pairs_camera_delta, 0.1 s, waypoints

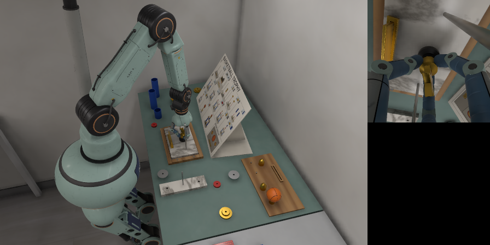R -4 60 1368, 4 74 67, 100 -4 -1, 19, tips 0 -18 145, 16 8 145, -15 9 145. Base. Camera 1010, -4 -75 -66

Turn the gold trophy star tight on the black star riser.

position x=+0 y=-1 z=+0 rotation rx=+0.2 ry=+0.2 rz=-0.1 grip=+1 thumb thumb_x=+0 thumb_y=-2 thumb_z=+0 index index_x=+2 index_y=+0 index_z=+0 middle middle_x=-2 middle_y=+1 middle_z=+0 | base forward=+0 left=+0 turn_left=+0.0
